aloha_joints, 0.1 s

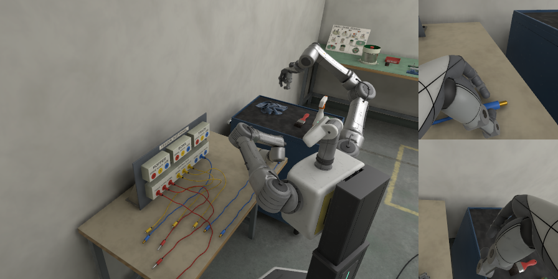R joints 104 86 -64 88 -89 89 -133, 595 -354 462, 5 16 -99, 96 -29 0, 9, tips 17 32 122, 18 69 124, 6 47 80, -10 43 72. L joints 103 1 -102 80 -134 61 -23, 575 -273 12, 20 -55 -81, -94 -34 0, 10, tips 17 -32 122, 18 -70 124, 7 -47 80, -11 -44 71. Torso joints 653. Base. Camera -469 951 1171, 67 -50 -54, -59 -80 1
[1.797, 0.018, -1.781, 1.394, -2.337, 1.058, -0.406, 0.10, 0.017, -0.032, 0.122, 0.018, -0.070, 0.124, 0.007, -0.047, 0.080, -0.011, -0.044, 0.071, 1.815, 1.507, -1.110, 1.531, -1.545, 1.560, -2.327, 0.09, 0.017, 0.032, 0.122, 0.018, 0.069, 0.124, 0.006, 0.047, 0.080, -0.010, 0.043, 0.072, 0.653, 0.000, 0.000, 0.000]

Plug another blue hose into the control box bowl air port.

[1.783, 0.008, -1.789, 1.385, -2.353, 1.057, -0.396, 0.10, 0.016, -0.032, 0.123, 0.018, -0.069, 0.124, 0.007, -0.047, 0.080, -0.011, -0.043, 0.071, 1.815, 1.507, -1.109, 1.531, -1.545, 1.560, -2.327, 0.09, 0.017, 0.033, 0.122, 0.018, 0.069, 0.123, 0.006, 0.047, 0.080, -0.010, 0.043, 0.072, 0.653, 0.000, 0.000, 0.000]
